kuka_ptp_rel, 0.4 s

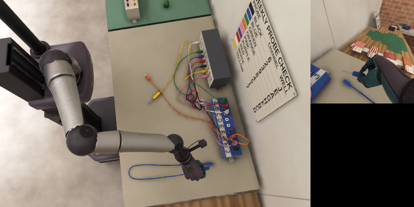R joints 70 80 51 76 54 -39 -49, 585 -454 87, 45 3 -89, 9 -100 1, 1, tips 15 36 124, 16 59 125, 6 45 62, -10 42 56, -22 42 51. Torso joints 840. Base. Camera 422 -490 1168, 0 33 -94, 99 -14 -5

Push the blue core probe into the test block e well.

PTP_REL {A1 -3.29, A2 -9.96, A3 -0.78, A4 3.51, A5 18.27, A6 -5.38, A7 -34.85}
GRIP(0.0)
